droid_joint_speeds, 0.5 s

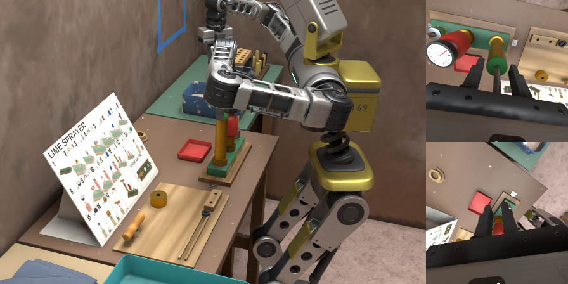R joints 119 78 -95 119 -73 108 109, 333 -335 292, 0 0 -100, -91 -42 0, 18. L joints 102 7 -88 105 102 -90 76, 317 -50 227, 0 0 -100, 38 92 0, 45. Torso joints 396. Base. Camera 444 1630 1021, -5 -88 -47, -100 4 4

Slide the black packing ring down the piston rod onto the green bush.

[0.00, 0.00, 0.00, 0.00, 0.00, 0.00, 0.00, 0.84, 0.24, 0.02, 0.27, -0.17, 0.29, -0.27, 0.00, 0.65, 0.000, 0.000, 0.000, 0.000]
